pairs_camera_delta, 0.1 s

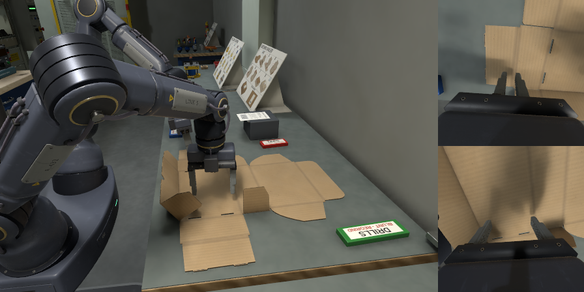R -14 109 741, 4 89 46, 100 -4 -1, 86. L -98 4 965, 17 88 44, 14 42 -90, 18. Base. Camera 462, -3 -90 -43

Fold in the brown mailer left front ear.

R: position x=-7 y=+10 z=+8 rotation rx=-1.4 ry=-5.7 rz=-2.8 grip=+5 | L: position x=-47 y=-1 z=+13 rotation rx=+0.4 ry=+0.8 rz=-1.8 grip=-17 | base forward=+0 left=+0 turn_left=+0.0
